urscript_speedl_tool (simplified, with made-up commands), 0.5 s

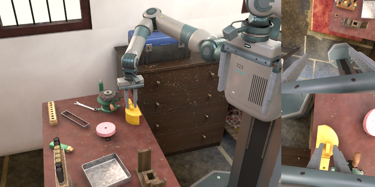R -59 886 1317, 0 100 0, -96 0 -27, 31. L 269 426 672, 0 100 0, -61 0 79, 128. Base. Camera 972, -1 52 85, 100 1 0

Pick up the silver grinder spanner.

right: speedl(in_tool([-0.121, 0.143, -0.083, 0.00, 0.00, -0.44]), a=5)
right: rq_move(194)
left: speedl(in_tool([0.000, -0.001, 0.000, 0.00, 0.00, 0.00]), a=5)
left: rq_move(0)
set_base([0.000, 0.000, 0.000])
